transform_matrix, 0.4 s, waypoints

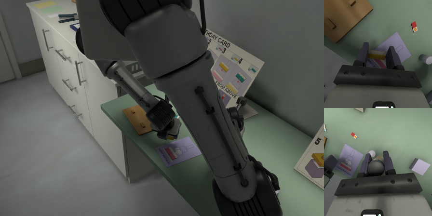R 266 91 139, 21 53 -82, 93 -37 1, 28. L 71 185 65, 16 49 -85, 95 -31 0, 45. Base. Camera 82 -643 825, -4 79 -62, 100 5 0
right matrix: 0.296 0.931 0.214 0.266 0.764 -0.365 0.532 0.091 0.574 0.006 -0.819 0.139; gripper: 0.028
left matrix: 0.264 0.951 0.162 0.071 0.813 -0.310 0.493 0.185 0.519 0.001 -0.855 0.065; gripper: 0.045
base: 0.000 0.000 0.000

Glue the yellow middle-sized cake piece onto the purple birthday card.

right matrix: 0.296 0.931 0.214 0.266 0.764 -0.365 0.532 0.091 0.573 0.006 -0.819 0.139; gripper: 0.000
left matrix: 0.656 0.643 0.396 0.102 0.553 -0.766 0.327 0.159 0.514 0.005 -0.858 0.063; gripper: 0.039
